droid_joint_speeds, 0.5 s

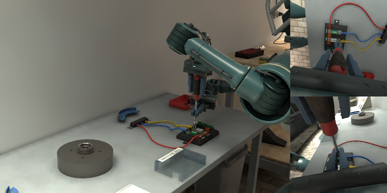R joints 55 40 -70 95 -47 51 -78, 427 4 100, -17 94 -29, 98 18 0, 7. L joints 118 13 -108 93 -62 78 157, 429 3 196, 0 -1 -100, 100 -9 0, 46. Torso joints 341. Base. Camera -339 1278 652, 60 -74 -31, -77 -64 2

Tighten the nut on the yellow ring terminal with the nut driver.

[0.00, 0.00, 0.00, 0.00, 0.00, 0.00, 0.00, 0.93, 0.00, 0.00, -0.01, 0.01, 0.00, -0.01, 0.10, 1.00, 0.000, 0.000, 0.000, 0.000]
